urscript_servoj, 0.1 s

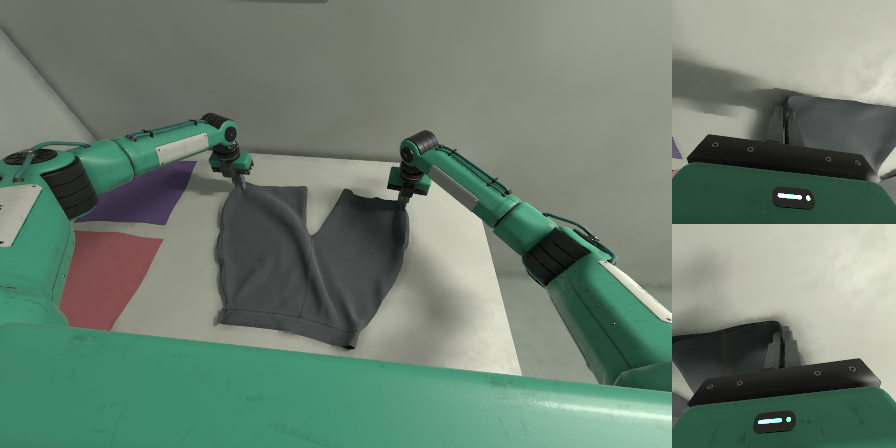R joints 55 20 -62 68 55 -90 49, 687 -139 830, 0 0 -100, -15 -99 0, 4. L joints 72 39 -93 60 84 -71 22, 711 375 829, 0 0 -100, -1 -100 0, 4. Torso joints 703. Base. Head 6 54. Camera 129 8 1483, 57 6 -82, 10 -100 0
servoj([0.9632, 0.3422, -1.0800, 1.1918, 0.9514, -1.5696, 0.8506]) # right
rq_move(245) # right
servoj([1.2605, 0.6837, -1.6210, 1.0526, 1.4736, -1.2409, 0.3857]) # left
rq_move(246) # left
set_torso([0.703])
set_base([0.000, 0.000, 0.0000])
set_head([0.0996, 0.9502])

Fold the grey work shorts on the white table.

servoj([0.9612, 0.3408, -1.0829, 1.1963, 0.9457, -1.5632, 0.8483]) # right
rq_move(252) # right
servoj([1.2586, 0.6775, -1.6208, 1.0506, 1.4712, -1.2399, 0.3909]) # left
rq_move(243) # left
set_base([0.000, 0.000, 0.0001])
set_head([0.0992, 0.9487])
